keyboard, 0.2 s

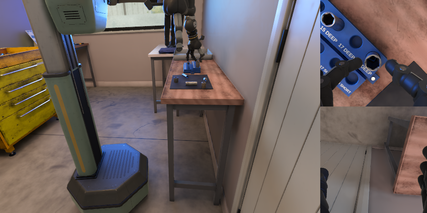R 50 64 605, 0 100 0, -5 0 100, 126, tips 0 -75 145, 23 74 147, 0 74 147, -23 74 147. L 249 238 1190, 28 94 20, 55 1 -83, 32, tips 0 26 144, 23 -82 143, 0 -23 146, -23 -81 143. Base. Camera 1128, -2 44 90, 100 5 0

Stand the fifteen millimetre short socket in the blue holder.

L> d1 r13 s22 k3 q5 j5 z9 index 0 -6 -4 ring 0 -7 -5
